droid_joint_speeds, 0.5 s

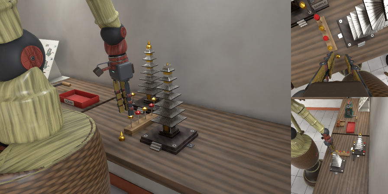R joints -6 -16 60 107 -7 24 33, 413 28 128, 9 -4 -100, -35 -94 1, 37. Torso joints 251. Base. Camera -257 -604 514, 73 59 -35, 61 -79 -5

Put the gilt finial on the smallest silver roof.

[-0.04, 0.27, 0.14, -0.12, 0.20, -0.17, -0.70, 0.72, 0.001, 0.000, 0.000, 0.000]
